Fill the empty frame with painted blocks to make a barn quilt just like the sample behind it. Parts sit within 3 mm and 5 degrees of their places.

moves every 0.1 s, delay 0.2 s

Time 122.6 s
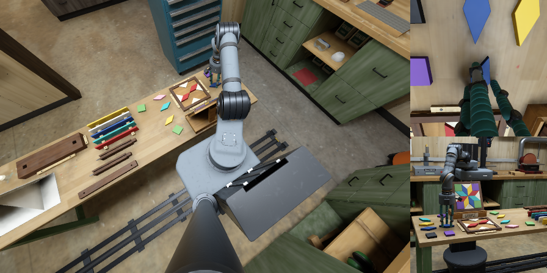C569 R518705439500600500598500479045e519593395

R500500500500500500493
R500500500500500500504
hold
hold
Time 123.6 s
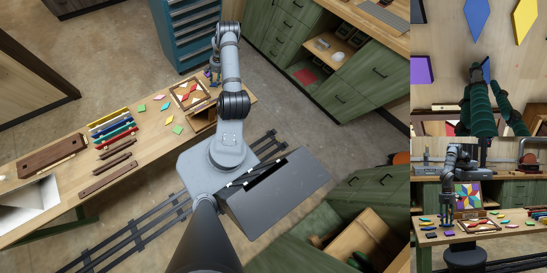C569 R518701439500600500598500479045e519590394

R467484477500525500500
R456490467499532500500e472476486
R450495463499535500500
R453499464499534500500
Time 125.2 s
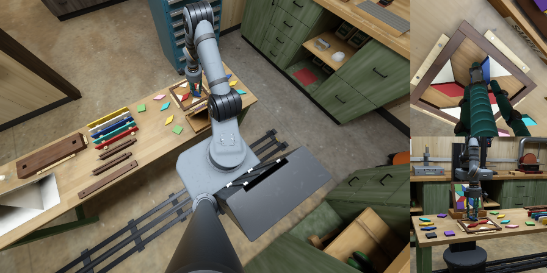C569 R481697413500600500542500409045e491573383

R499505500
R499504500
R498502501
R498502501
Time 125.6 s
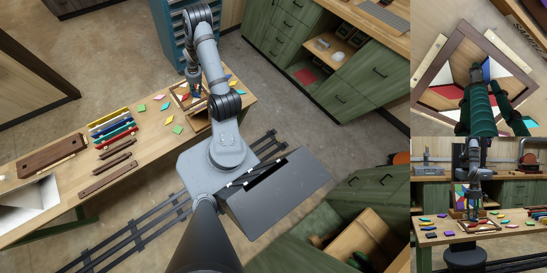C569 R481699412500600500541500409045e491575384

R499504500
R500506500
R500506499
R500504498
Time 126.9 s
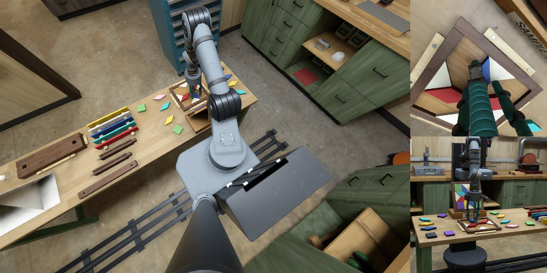C569 R480702412500600500541500409054e490577385

R500494500
R502488501500499500506
R511486504500498500500
R524487507500496500500
R540491512499494500500
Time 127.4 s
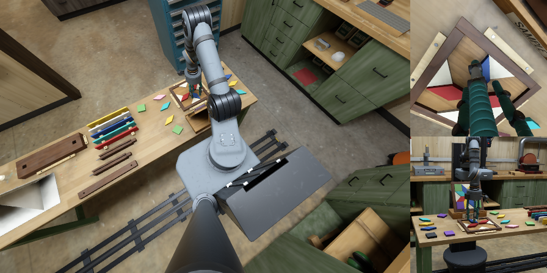C569 R481699413500600500542500409059e492574384

R552495515499493500500
R557499515500493501500
R558500512500492500500
R559500510500492500500
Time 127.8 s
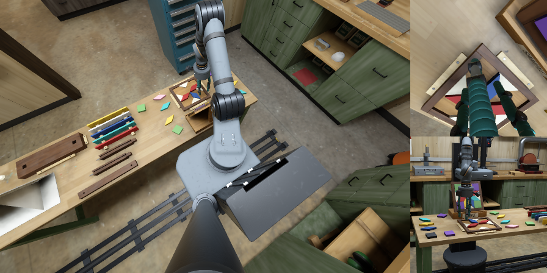C569 R500695418500600500550500414060e508573386

R557500508500492500500
R560500506500492500500
R560500503500492500500
R558501500501493500500
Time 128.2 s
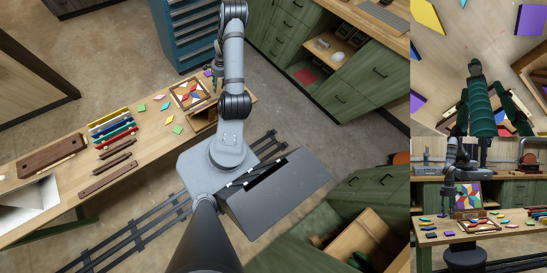C569 R526695422500600500561500421060e528575387

R557501499501493499500
R551503498500493499500
R542505497500494500500
R528508497500496500500
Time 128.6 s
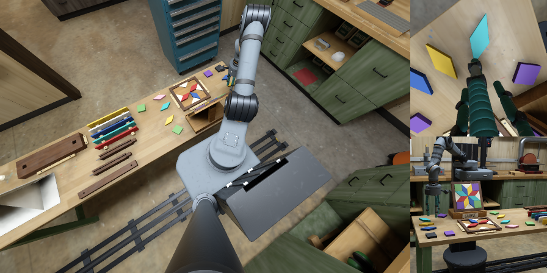C569 R552696422500600500569500428060e545577386

R515508499500498499500
R505505500
hold
hold
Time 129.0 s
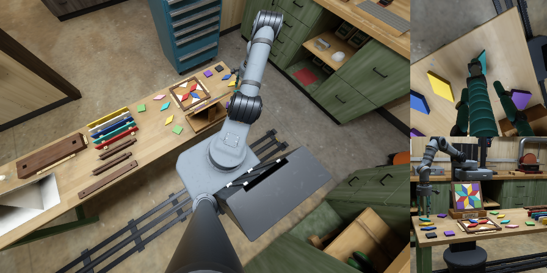C569 R562699421500600499573500432060e551580385

R502505501
R503510503
R502511502
R501509501
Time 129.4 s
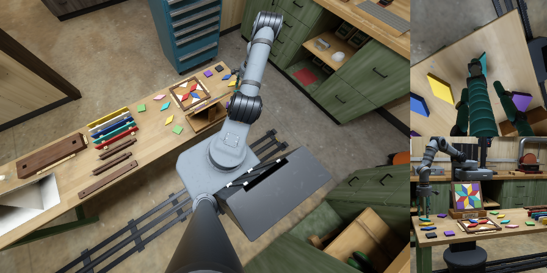C569 R563700421500600500573500432060e552582386

R500507500
R500504500
R500502500
R500501500
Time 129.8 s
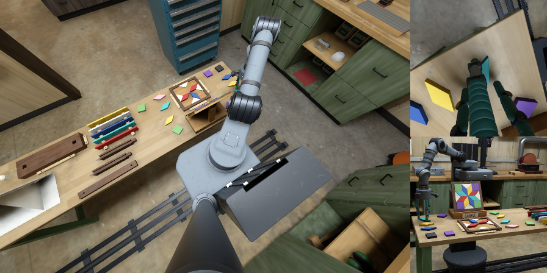C569 R564704421500600500573500432060e552585387

hold
R500500500500500500479
hold
hold
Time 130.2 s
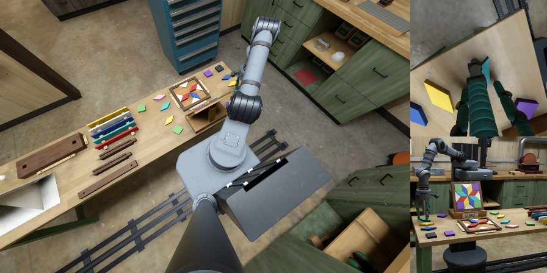C569 R564704421500600500573500432060e552585387

hold
hold
hold
hold
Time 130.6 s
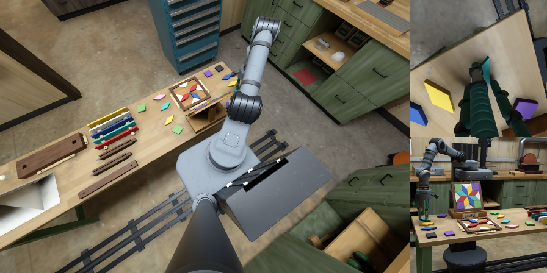C569 R564704421500600500573500432045e552585387

R500500500500500500493
R500500500500500500504
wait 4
R500492500
R498484500
R491480502500498500500
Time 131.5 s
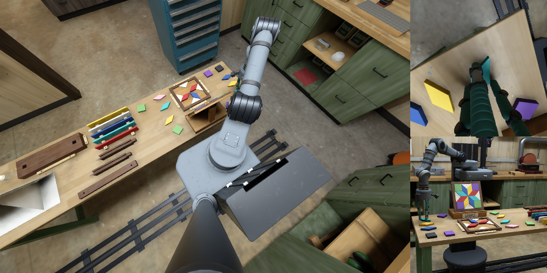C569 R564703421500600500573500432045e552584386

R480480504500496500500
R463485507500494500500
R449490510500493500500
R443496509499493500500
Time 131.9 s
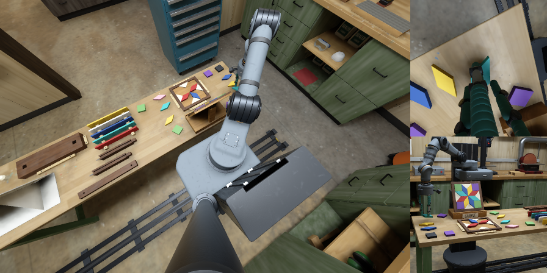C569 R554695423500600501577501436045e545577386

R442499506499492500500
R442500504500492500500
R442500502501492501500
R441500499500492501500e464500499
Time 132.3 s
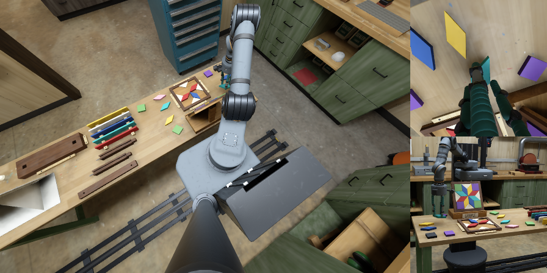C569 R529694426501600500584499445045e527576388

R441500497500492501500
R443500494500492501500
R444501493500492500500
R449502492500493500500
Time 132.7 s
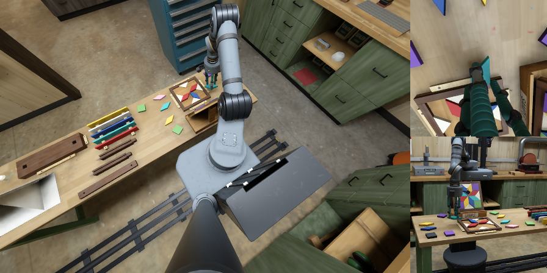C569 R503694426500600500590500456045e510576387

R459504492500495500500
R473506494500496501500
R485506496
R494504499500499501500
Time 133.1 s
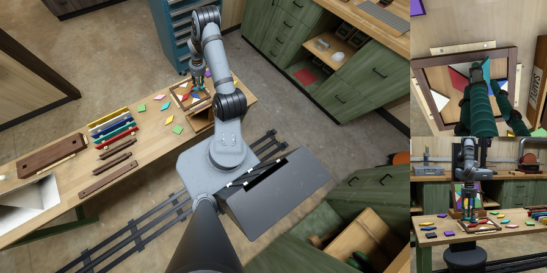C569 R485696422500600500593500464045e496578386

hold
hold
hold
R500501500
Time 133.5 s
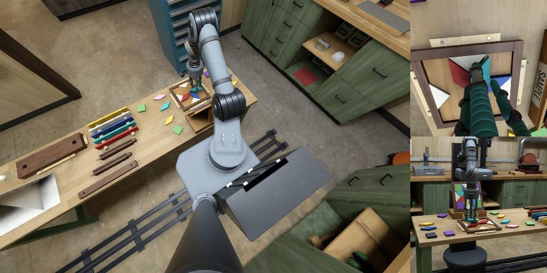C569 R483697422500600500594500465045e495579386

R501503500
R501505500
R501506500
R499505499
R498502499
